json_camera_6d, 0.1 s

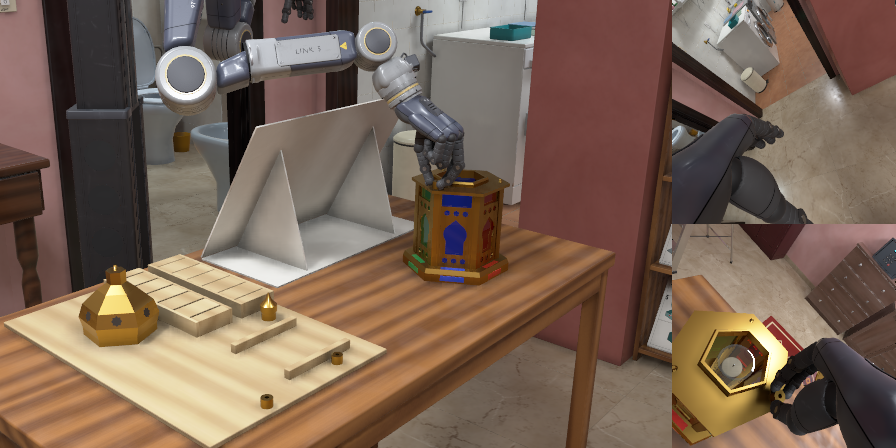R 167 -75 1367, -1 94 34, 90 16 -41, 6, tips 14 34 124, 24 56 125, 6 56 125, -10 43 56, -22 41 51. L -99 -525 2112, -1 94 33, -48 28 -83, 96, tips 15 12 123, 21 -106 124, 4 -106 125, -13 -107 122, -28 -104 102. Base. Camera 553, 1 -94 -33
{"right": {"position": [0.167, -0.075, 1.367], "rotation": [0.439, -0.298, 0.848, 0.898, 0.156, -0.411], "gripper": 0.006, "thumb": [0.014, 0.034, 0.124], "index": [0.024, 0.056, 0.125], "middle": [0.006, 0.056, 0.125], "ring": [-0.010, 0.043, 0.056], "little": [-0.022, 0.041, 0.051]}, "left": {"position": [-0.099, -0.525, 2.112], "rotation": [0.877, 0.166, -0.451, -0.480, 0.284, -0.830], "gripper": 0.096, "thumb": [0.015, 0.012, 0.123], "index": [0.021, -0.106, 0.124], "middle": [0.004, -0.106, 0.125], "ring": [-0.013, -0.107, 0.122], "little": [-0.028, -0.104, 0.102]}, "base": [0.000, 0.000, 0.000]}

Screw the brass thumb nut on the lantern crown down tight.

{"right": {"position": [0.167, -0.075, 1.369], "rotation": [0.807, -0.185, 0.561, 0.591, 0.268, -0.761], "gripper": 0.000, "thumb": [0.017, 0.046, 0.120], "index": [0.023, 0.051, 0.124], "middle": [0.006, 0.052, 0.124], "ring": [-0.010, 0.043, 0.056], "little": [-0.021, 0.041, 0.052]}, "left": {"position": [-0.098, -0.525, 2.112], "rotation": [0.877, 0.166, -0.451, -0.481, 0.282, -0.830], "gripper": 0.096, "thumb": [0.015, 0.012, 0.123], "index": [0.021, -0.106, 0.124], "middle": [0.004, -0.106, 0.125], "ring": [-0.013, -0.107, 0.122], "little": [-0.028, -0.104, 0.102]}, "base": [0.000, 0.000, 0.000]}
